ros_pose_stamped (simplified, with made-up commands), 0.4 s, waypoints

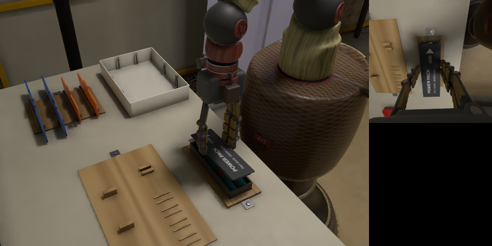R 470 46 76, 9 6 -99, -96 26 -7, 58. Camera 951 455 650, -53 -56 -64, -73 69 -1
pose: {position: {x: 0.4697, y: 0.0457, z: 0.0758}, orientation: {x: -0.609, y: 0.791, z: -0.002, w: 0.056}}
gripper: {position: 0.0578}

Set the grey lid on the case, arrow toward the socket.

pose: {position: {x: 0.4695, y: 0.0449, z: 0.0660}, orientation: {x: -0.610, y: 0.790, z: -0.005, w: 0.060}}
gripper: {position: 0.0490}
